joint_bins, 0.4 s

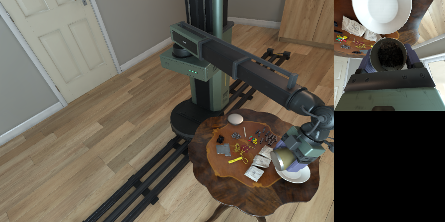R joints -68 219 219 -25 -98 106, 424 726 760, 34 -28 -90, 64 77 0, 68. Torso joints 454. Base. Camera 903 772 1373, -47 -59 -66, -67 72 -17

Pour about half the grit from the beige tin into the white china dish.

122 132 132 102 117 129 167 127 128 128 128
